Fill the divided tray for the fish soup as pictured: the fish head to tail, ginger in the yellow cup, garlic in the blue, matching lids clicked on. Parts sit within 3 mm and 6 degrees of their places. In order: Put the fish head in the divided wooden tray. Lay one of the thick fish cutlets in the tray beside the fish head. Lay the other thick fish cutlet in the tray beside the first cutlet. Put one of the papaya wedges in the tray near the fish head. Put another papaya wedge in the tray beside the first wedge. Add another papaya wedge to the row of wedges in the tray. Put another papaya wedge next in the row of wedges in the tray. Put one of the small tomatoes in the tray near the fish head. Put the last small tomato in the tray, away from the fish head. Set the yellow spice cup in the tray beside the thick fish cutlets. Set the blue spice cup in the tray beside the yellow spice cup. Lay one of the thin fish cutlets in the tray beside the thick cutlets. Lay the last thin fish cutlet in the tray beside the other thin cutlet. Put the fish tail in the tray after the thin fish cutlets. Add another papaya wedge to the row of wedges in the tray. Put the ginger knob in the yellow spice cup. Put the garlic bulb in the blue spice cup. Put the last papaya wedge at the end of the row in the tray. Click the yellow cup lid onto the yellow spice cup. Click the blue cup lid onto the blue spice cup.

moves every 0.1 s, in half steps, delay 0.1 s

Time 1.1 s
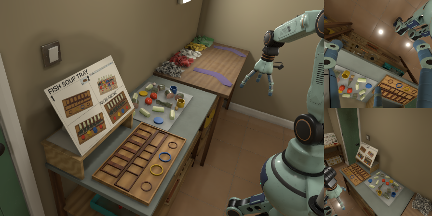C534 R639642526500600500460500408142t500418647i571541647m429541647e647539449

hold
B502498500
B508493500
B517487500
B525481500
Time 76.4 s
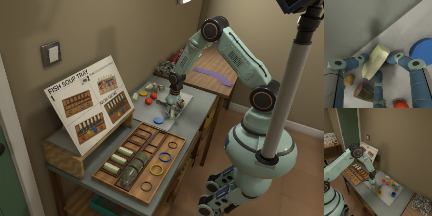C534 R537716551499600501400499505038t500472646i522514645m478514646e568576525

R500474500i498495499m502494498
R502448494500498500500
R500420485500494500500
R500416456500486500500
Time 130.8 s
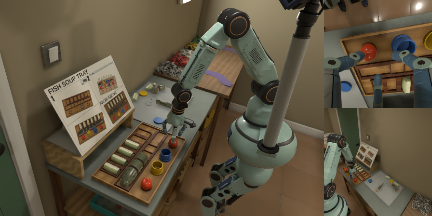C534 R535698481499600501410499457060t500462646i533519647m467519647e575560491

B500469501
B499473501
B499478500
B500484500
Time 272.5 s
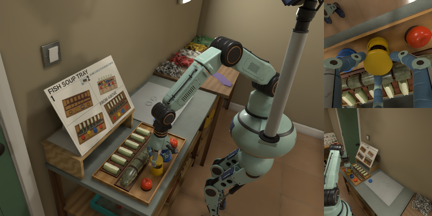C534 R515702442499600501404500473054t500465646i530517646m470518646e571584478

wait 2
R501504496
R504508493
R506512493
R506514493500502500500
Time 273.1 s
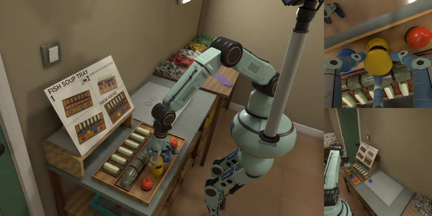C534 R515703442499600501404499473054t500465646i530517646m470518646e571585478

R506512495
R503508497i490495497m509495498
R501504498
hold
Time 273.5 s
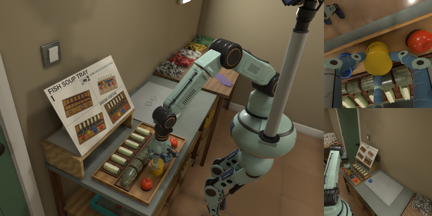C534 R517706441499600501403500474054t500465646i530517646m470518646e571586477

R500502500
hold
hold
hold
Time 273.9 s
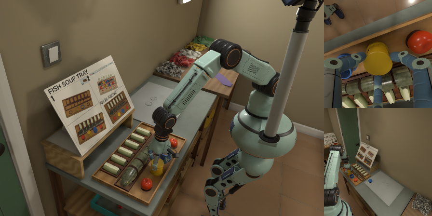C534 R517706440499600501403500474054t500465646i530518646m470518646e571586477

hold
R500502500499498502500
R500504500
R500506500
hold
R499504502
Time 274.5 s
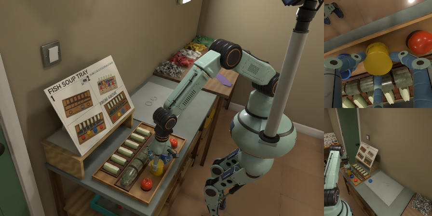C534 R517707440498600500404499473054t500465646i530518646m470518646e571586476

R500506500
R500506500
R500506500
R500508500
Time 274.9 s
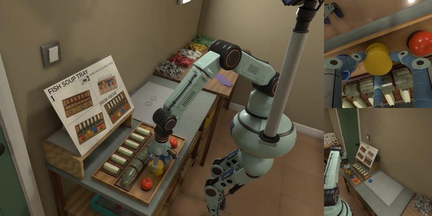C534 R516708440498600501404499473054t500465646i530518646m470518646e571587476

hold
R500502500
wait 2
R500502500t500510497i487493496m512492496
R500504500t500517494i478488491m521487491
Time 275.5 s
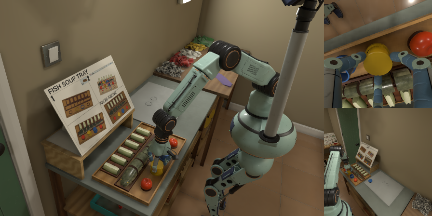C534 R517709440499600500404499473054t500465646i530518646m470518646e570588476

R500506500t500524491i471484486m529483486
R500508500i471483486
R500512500
R500514500
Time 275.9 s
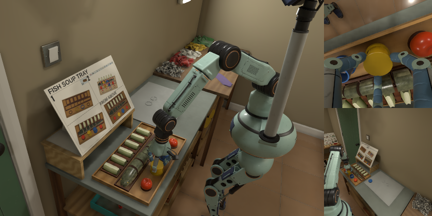C534 R517709441498600500404499473052t500466646i529518645m470517646e570588476

hold
hold
R500506500
R500502500
R498500499
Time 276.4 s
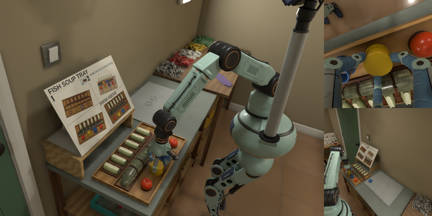C534 R517710440499600500404499473052t500466646i529518645m470517646e570588476

R500500500
R500500500
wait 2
Rt500512497i485490495m516492495
Rt500501500i499500500m501500500
Rt500498500i502501500m498501500
Rt500496500i503502500m497502500
Ri503502500m497501500
Ri502501500m498501500
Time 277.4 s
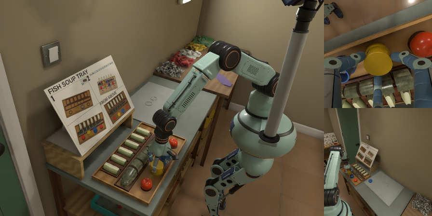C534 R517709440498600500404499473058t500463646i531520646m468518646e570588476

Rt500498500i502501500m498501500
Ri502500500
Rt500498500m499501500
Ri502500501
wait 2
R500484500t500498501i502501500m498502501
R500466506
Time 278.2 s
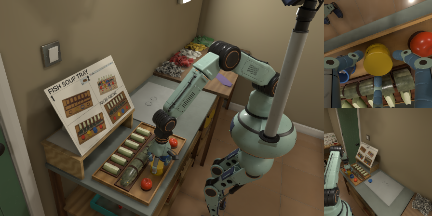C534 R517709441499600501404499473065t500460646i535521647m466520646e570588476

R501452532
R500446563
R502460592
R502478613
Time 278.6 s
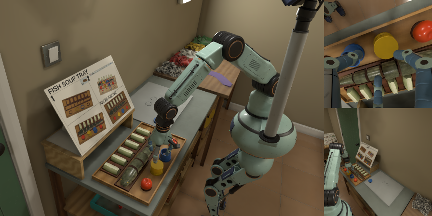C534 R516699450498600500404498473069t500458647i537522647m464521647e573580482

R502490620501500498500
R503496622
R503500622
R501500623
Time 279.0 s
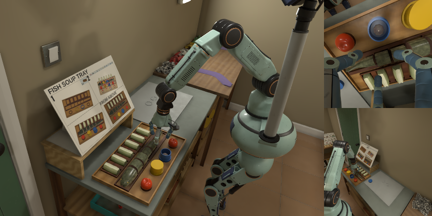C534 R517697477499600500404499473069t500458647i537522647m464521647e574572496

R501500621
R503500624
R503502624
R501502621
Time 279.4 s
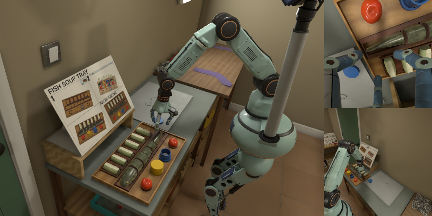C534 R518697504499600500404499473069t500458647i537522647m464521647e574569510

R501508621
R503518618
R502534590
R501548561
